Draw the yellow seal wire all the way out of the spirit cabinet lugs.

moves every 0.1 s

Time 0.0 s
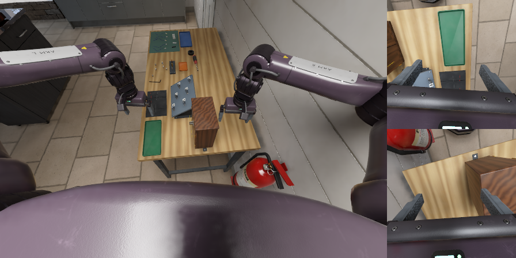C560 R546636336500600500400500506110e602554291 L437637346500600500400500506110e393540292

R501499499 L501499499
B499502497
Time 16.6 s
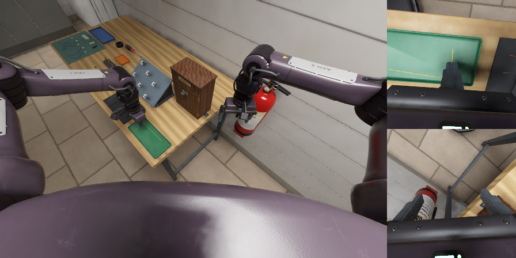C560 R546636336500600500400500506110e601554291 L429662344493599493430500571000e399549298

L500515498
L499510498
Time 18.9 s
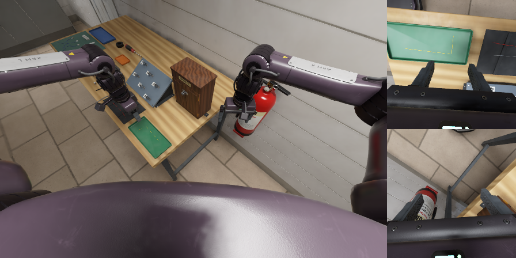C560 R546636337500600500400500506110e601554292 L430638345502600503430500571064e388541288

L501497499
hold
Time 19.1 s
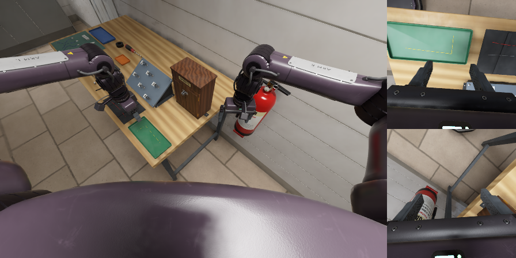C560 R546636337500600500400500506110e601554292 L430638345502600503430500571071e388541287

hold
hold
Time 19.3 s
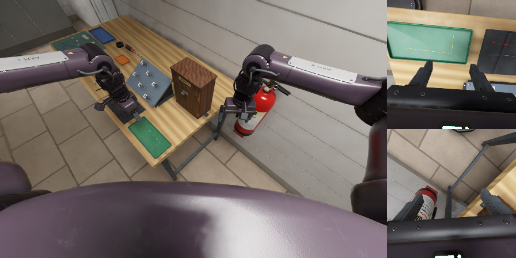C560 R546636337500600500400500506110e601554291 L430638345502600503430500571071e388541287

hold
hold
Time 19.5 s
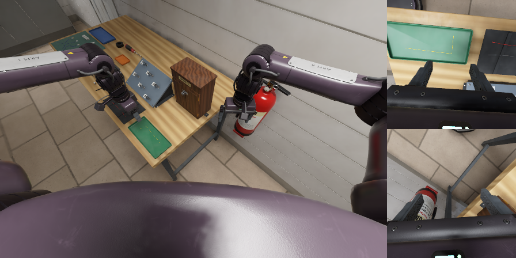C560 R546636337500600500400500506110e601554292 L430638345502600503430500571071e388541287

hold
hold
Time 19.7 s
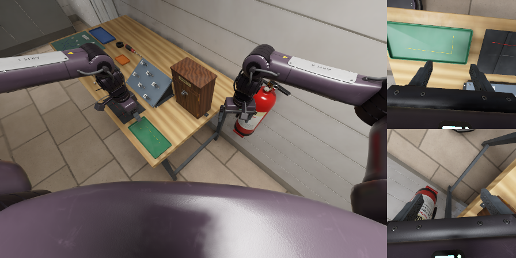C560 R546636337500600500400500506110e601554292 L430638345502600503430500571071e388541287

hold
hold
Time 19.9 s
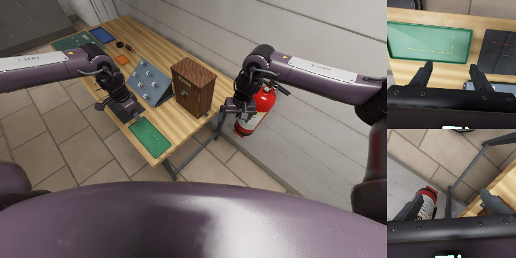C560 R546636337500600500400500506110e601554291 L430638345502600503430500571071e388541287

done
